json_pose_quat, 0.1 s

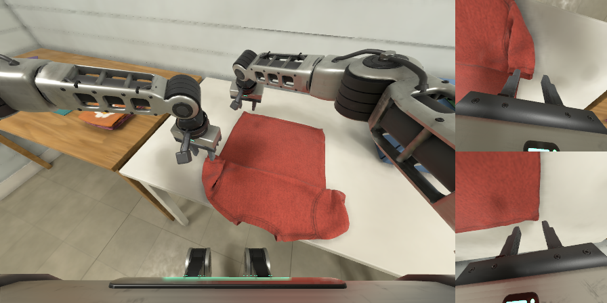R 650 -79 842, 40 -13 -91, 28 96 -1, 44. L 394 72 852, 13 -4 -99, 34 94 0, 44. Base. Head 0 52. Camera 116 0 1215, 62 0 -78, 0 -100 0
{"right": {"position": [0.650, -0.079, 0.842], "rotation": [0.213, 0.138, 0.967, -0.037], "gripper": 0.044}, "left": {"position": [0.394, 0.072, 0.852], "rotation": [0.070, 0.173, 0.982, -0.010], "gripper": 0.044}, "base": [0.000, 0.000, 0.000], "head": [0.001, 0.900]}

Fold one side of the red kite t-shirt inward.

{"right": {"position": [0.663, -0.071, 0.840], "rotation": [0.224, 0.164, 0.960, -0.037]}, "left": {"position": [0.395, 0.072, 0.852]}}
